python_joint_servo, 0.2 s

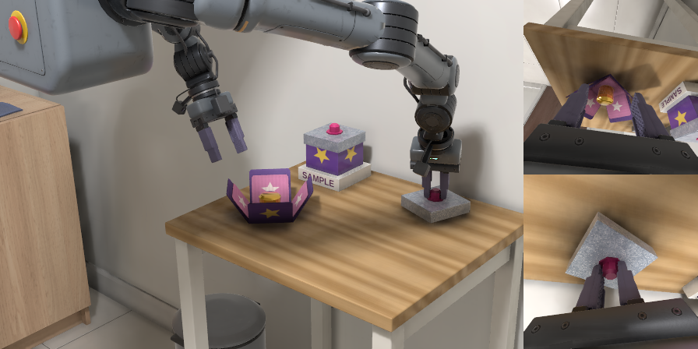R joints 72 25 -104 48 -43 3 88, 672 -243 49, 30 16 -94, -48 88 0, 23. L joints 74 48 -104 105 -44 -1 53, 430 127 110, 1 -47 -88, 100 3 0, 64. Torso joints 508. Base. Camera -596 -1114 708, 62 69 -38, 73 -68 -4
right.servo_j([1.259, 0.441, -1.818, 0.843, -0.751, 0.048, 1.529])
right.gripper.move(0.023)
left.servo_j([1.299, 0.834, -1.819, 1.836, -0.774, -0.011, 0.934])
left.gripper.move(0.064)
torso.move(0.508)
base.move(0.000, 0.000, 0.000)

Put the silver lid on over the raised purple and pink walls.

right.servo_j([1.285, 0.468, -1.804, 0.898, -0.780, 0.030, 1.543])
right.gripper.move(0.018)
left.servo_j([1.298, 0.834, -1.819, 1.836, -0.773, -0.012, 0.933])
